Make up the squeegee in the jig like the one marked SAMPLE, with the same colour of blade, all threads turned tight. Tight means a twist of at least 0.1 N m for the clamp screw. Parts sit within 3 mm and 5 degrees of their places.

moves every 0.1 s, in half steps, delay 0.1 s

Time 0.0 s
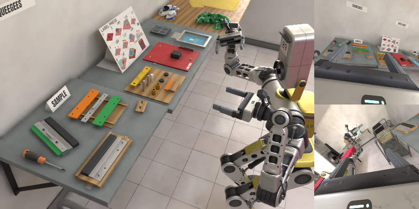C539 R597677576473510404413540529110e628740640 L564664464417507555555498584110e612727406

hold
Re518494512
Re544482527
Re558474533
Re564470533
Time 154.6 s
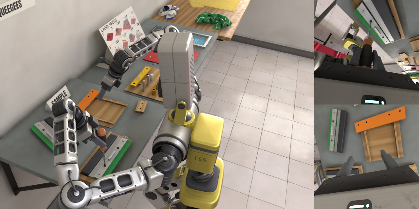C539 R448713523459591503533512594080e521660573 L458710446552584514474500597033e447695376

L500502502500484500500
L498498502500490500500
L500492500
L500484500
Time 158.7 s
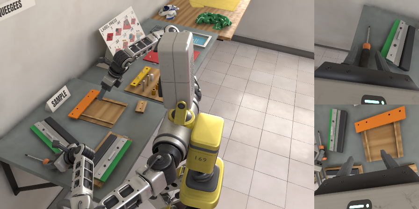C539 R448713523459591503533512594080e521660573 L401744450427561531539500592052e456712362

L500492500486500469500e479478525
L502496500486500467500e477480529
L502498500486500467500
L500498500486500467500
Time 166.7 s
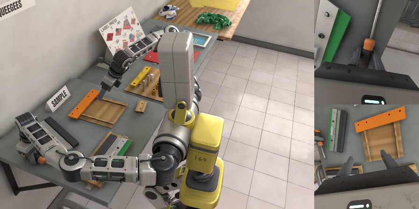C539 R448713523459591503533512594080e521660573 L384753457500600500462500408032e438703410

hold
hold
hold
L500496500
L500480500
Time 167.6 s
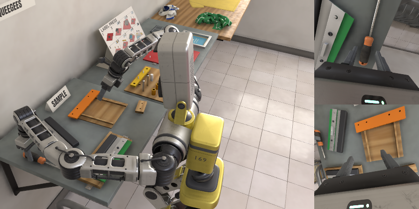C539 R448713523459591503533512594080e521660573 L384743457499600500462500408052e438699410

L527450489509500525514
L533456488512500529500
L537456488512500529509
L537460488509500527500
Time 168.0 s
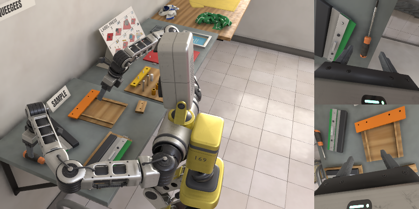C539 R448713523459591503533512594080e521660573 L391732455480598507462499408086e440696395

L531468490509500523504
L521476493506500515500
L513484494503502510500
L508492497
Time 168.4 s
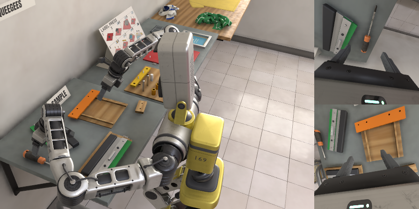C539 R448713523459591503533512594080e521660573 L397725453465593512462498407090e444694383

hold
L500500502500500500500
hold
hold
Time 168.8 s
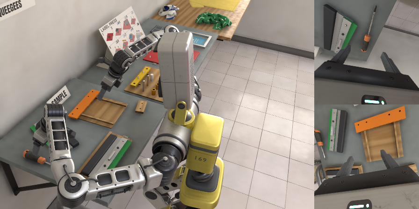C539 R448713523459591503533512594080e521660573 L397724452463592513462498408090e444694381

hold
hold
hold
hold
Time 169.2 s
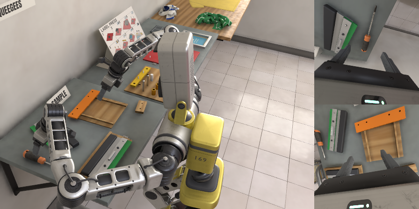C539 R448713523459591503533512594080e521660573 L397724453463592513462498408090e444694382

hold
hold
hold
hold
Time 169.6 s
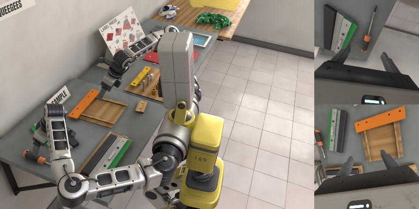C539 R448713523459591503533512594080e521660573 L397725453463592513462498408090e444694382

done
